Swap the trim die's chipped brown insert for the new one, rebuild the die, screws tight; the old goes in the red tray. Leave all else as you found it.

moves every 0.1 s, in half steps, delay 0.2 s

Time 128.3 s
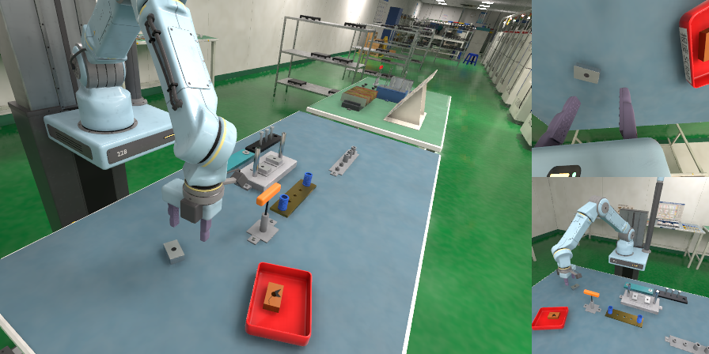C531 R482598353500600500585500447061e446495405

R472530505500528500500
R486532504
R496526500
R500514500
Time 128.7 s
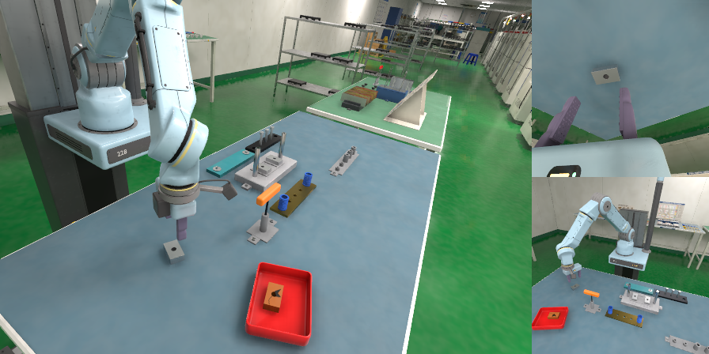C531 R472602356500600500554500416061e446493407

hold
R500500500
R500502500
hold
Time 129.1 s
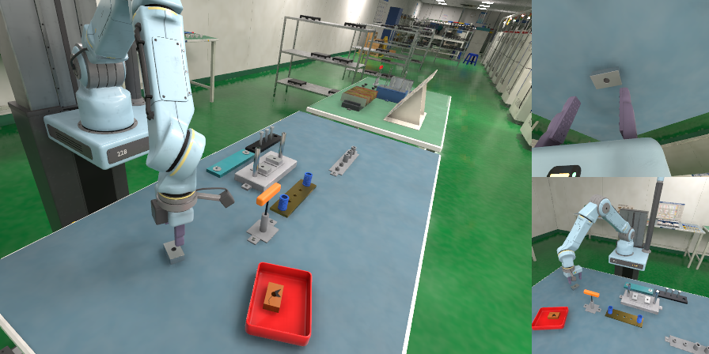C531 R472605356500600500553500415061e446495405

R500500500
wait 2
R500512496
R499526494500502500500
R499542494
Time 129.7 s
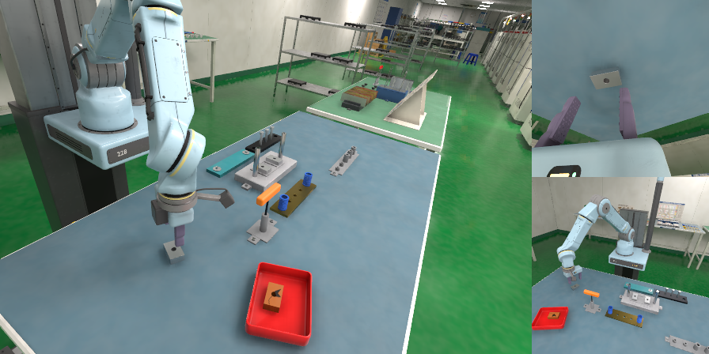C531 R472605356500600500554500416061e446495405

R500550498
R498544502
R497530506500500500460
R496512504500500500460
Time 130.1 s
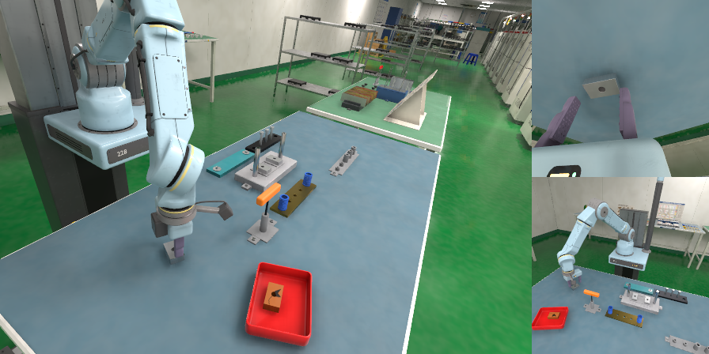C531 R471613355500600500553500415061e448500402

R498504502500500500460
R500500500500500500460
R500500502500500500490
R500500500500500500490
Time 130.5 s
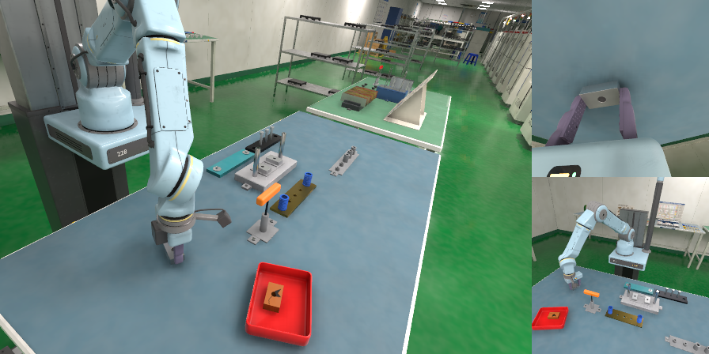C531 R471617355500600500553500415050e449502401

R500500500500500500490
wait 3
R500486500
R502468504
R510444521
